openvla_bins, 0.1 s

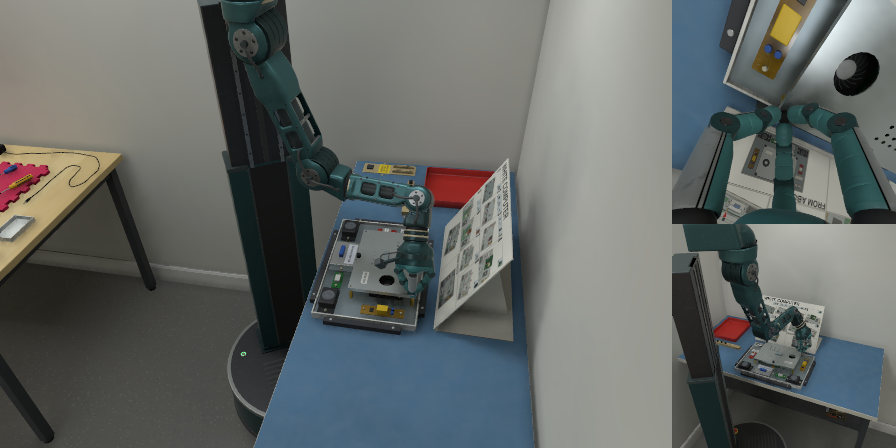R 197 167 1354, 6 79 62, 21 -61 76, 8, tips 0 -12 152, 11 7 151, -10 6 151. Base. Camera 1043, -5 -79 -62

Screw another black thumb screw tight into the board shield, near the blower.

128 128 128 128 116 119 17 128 126 128 129 128 128 127 129 128 128 128 128
